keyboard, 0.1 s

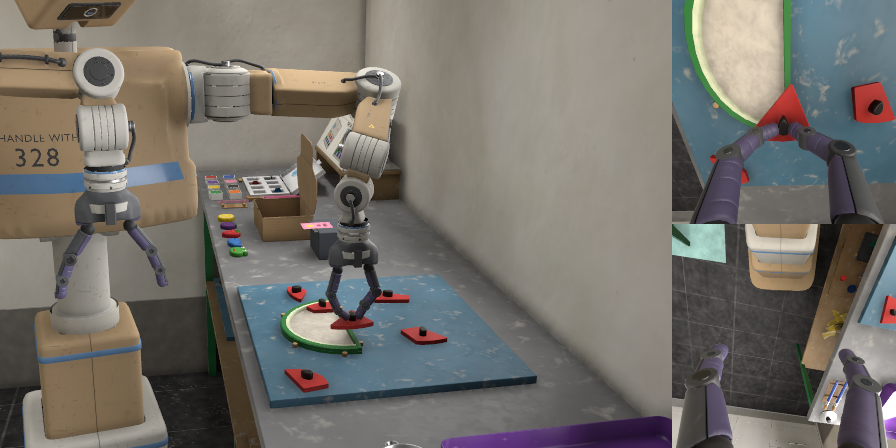R -327 444 1160, 0 100 0, 93 0 37, 126, tips 0 -74 146, 0 74 147. L 40 608 1453, 1 100 0, 97 -1 23, 9, tips 0 12 145, 0 -13 146. Base. Camera 693, 0 29 96, 100 -1 0

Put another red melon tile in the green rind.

L> a8 f2 w2 e5 x9
